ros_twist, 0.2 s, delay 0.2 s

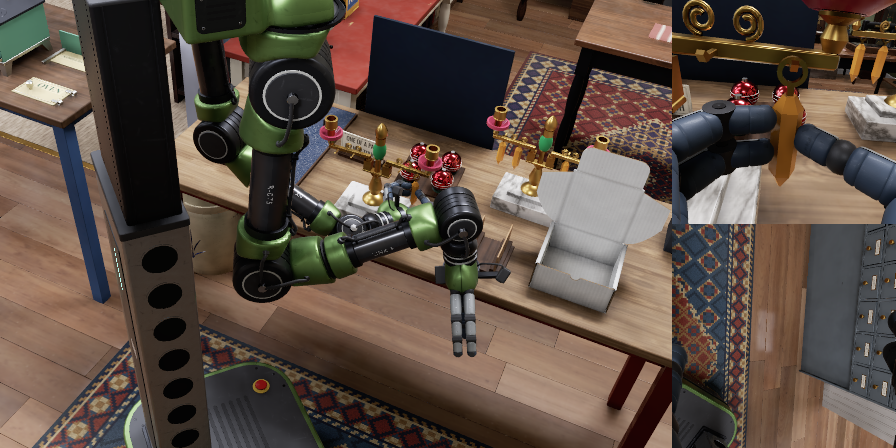R 344 -413 209, -17 -61 -77, -51 -62 60, 126, tips 0 -75 146, 12 74 147, -12 74 147. L 525 75 132, 77 64 -1, 64 -77 -1, 10, tips 0 14 130, 12 -13 130, -12 -13 130. Base. Camera -271 -1073 1221, 35 67 -66, 91 -42 5

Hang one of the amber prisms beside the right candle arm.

right_twist: {linear: {x: 0.000, y: 0.000, z: 0.000}, angular: {x: 0.00, y: 0.00, z: 0.00}}
right_gripper: {position: 0.126}
right_thumb: {thumb_x: 0.000, thumb_y: 0.000, thumb_z: 0.000}
right_index: {index_x: 0.000, index_y: 0.000, index_z: 0.000}
right_middle: {middle_x: 0.000, middle_y: 0.000, middle_z: 0.000}
left_twist: {linear: {x: -0.059, y: -0.047, z: 0.004}, angular: {x: 0.00, y: 0.00, z: 0.00}}
left_gripper: {position: 0.019}
left_thumb: {thumb_x: 0.000, thumb_y: 0.019, thumb_z: 0.000}
left_index: {index_x: 0.000, index_y: -0.016, index_z: 0.000}
left_middle: {middle_x: 0.000, middle_y: -0.018, middle_z: 0.000}
cmd_vel: {linear: {x: 0.000, y: 0.000}, angular: {z: 0.00}}
